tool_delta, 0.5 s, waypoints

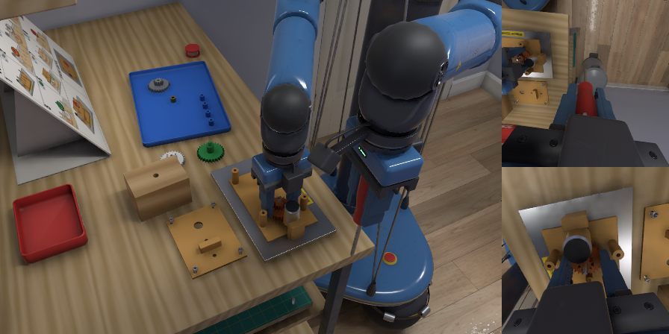R 54 682 573, 0 100 0, -89 0 -45, 42. L 151 488 404, 0 100 0, 34 0 -94, 27. Base. Camera 723, 0 72 70, 100 0 0

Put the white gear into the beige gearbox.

R469513455499500501500 L500500499500500501474 B500500500
